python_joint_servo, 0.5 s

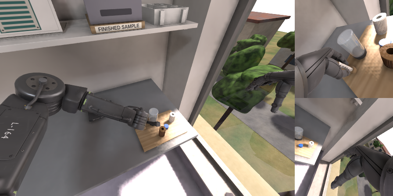R joints 35 128 -24 129 110 -49 24, 372 -382 1163, 0 0 -100, 100 0 0, 81, tips 13 -10 103, 18 89 104, 3 90 105, -11 90 102, -24 88 86. L joints 95 14 -122 107 44 -66 110, 489 -5 877, 0 0 -100, -100 5 0, 12, tips 12 -26 104, 20 -50 106, 5 -51 105, -8 -34 55, -18 -33 50. Torso joints 736. Base. Camera 135 -7 1411, 72 -4 -69, -6 -100 0
right.servo_j([0.617, 2.232, -0.420, 2.257, 1.919, -0.852, 0.417])
right.gripper.move(0.081)
right.move_thumb(0.013, -0.010, 0.103)
right.move_index(0.018, 0.089, 0.104)
right.move_middle(0.003, 0.090, 0.105)
right.move_ring(-0.011, 0.090, 0.102)
right.move_little(-0.024, 0.088, 0.086)
left.servo_j([1.660, 0.251, -2.136, 1.871, 0.764, -1.144, 1.918])
left.gripper.move(0.012)
left.move_thumb(0.012, -0.026, 0.104)
left.move_index(0.020, -0.050, 0.106)
left.move_middle(0.005, -0.051, 0.105)
left.move_ring(-0.008, -0.034, 0.055)
left.move_little(-0.018, -0.033, 0.050)
torso.move(0.736)
base.move(0.000, 0.000, 0.000)

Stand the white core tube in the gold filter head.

right.servo_j([0.614, 2.232, -0.429, 2.262, 1.908, -0.842, 0.422])
left.servo_j([1.644, 0.247, -2.144, 1.861, 0.746, -1.142, 1.926])
left.gripper.move(0.000)
left.move_thumb(0.013, -0.032, 0.103)
left.move_index(0.020, -0.044, 0.105)
left.move_middle(0.005, -0.045, 0.104)
left.move_ring(-0.008, -0.034, 0.054)
left.move_little(-0.017, -0.033, 0.049)
torso.move(0.740)
